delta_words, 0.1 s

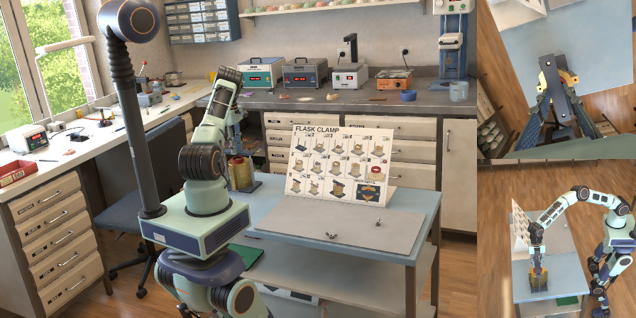R -102 705 1968, 0 100 0, -50 0 -86, 31. Base. Camera 893, -5 36 93, 99 13 0

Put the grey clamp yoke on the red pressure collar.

R left 1 down 3 near 1 tipaway 1 tipright 1 close 10
